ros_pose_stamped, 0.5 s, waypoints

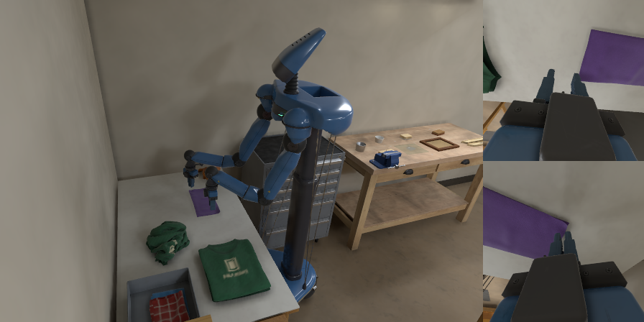R 534 -348 51, 0 0 -100, 64 -77 0, 8. L 446 -5 112, 0 0 -100, 1 -100 0, 35. Base. Camera 666 1447 1206, -23 -85 -48, -97 24 3
right_pose: {position: {x: 0.5339, y: -0.3479, z: 0.0510}, orientation: {x: 0.940, y: 0.341, z: 0.001, w: 0.000}}
right_gripper: {position: 0.0080}
left_pose: {position: {x: 0.4459, y: -0.0049, z: 0.1121}, orientation: {x: 1.000, y: 0.004, z: 0.001, w: 0.000}}
left_gripper: {position: 0.0353}
base: {forward: 0.0000, left: 0.0000, turn_left: 0.000}

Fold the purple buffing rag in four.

right_pose: {position: {x: 0.4727, y: -0.3005, z: 0.0979}, orientation: {x: 0.996, y: 0.094, z: -0.001, w: 0.001}}
right_gripper: {position: 0.0090}
left_pose: {position: {x: 0.4457, y: -0.0048, z: 0.1122}, orientation: {x: 1.000, y: 0.004, z: 0.001, w: 0.000}}
